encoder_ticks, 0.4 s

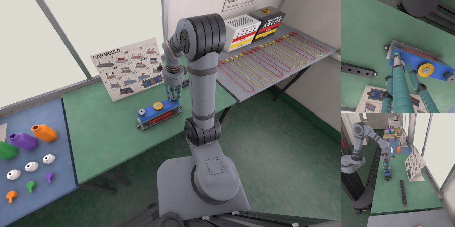R joints -6 -6 16 118 -16 54 95, 514 75 133, 0 -2 -100, -100 10 0, 42. Torso joints 722. Base. Head -8 57. Camera 10 159 743, 54 -7 -84, -13 -99 0
1975,1983,2231,3392,1867,2660,3125,42,722,0,0,2048,1961,2695

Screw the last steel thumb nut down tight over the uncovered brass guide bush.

2047,1875,2239,3379,1866,2669,2607,42,722,0,0,2048,1961,2695
